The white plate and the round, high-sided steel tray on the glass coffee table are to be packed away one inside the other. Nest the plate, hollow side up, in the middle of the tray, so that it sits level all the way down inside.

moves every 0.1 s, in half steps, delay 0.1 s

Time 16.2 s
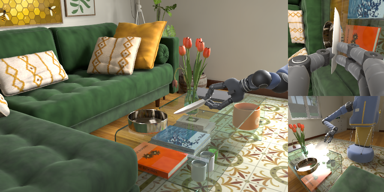C517 R571609583428550549542587472000t500488677i515510677m485510677e723552616

R407494540499496502500
R404496541
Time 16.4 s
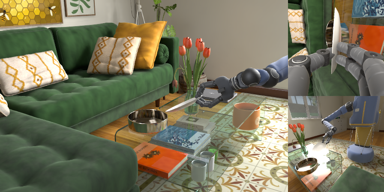C517 R561608587428550549542587472000t500488677i515510677m485510677e718552617

R404500541
R405502539500498500500e435512496
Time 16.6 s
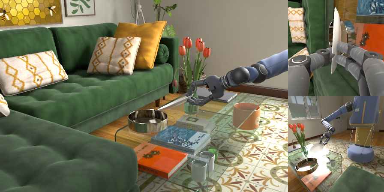C517 R548608592428550548542587473000t500488677i515510677m485510678e709554617

R411504536e436510495
R420502534
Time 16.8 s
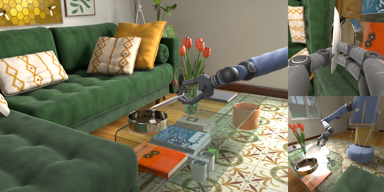C517 R540608596428550548542587473000t500488677i515510677m485510678e705555617

R435504527
R450504522
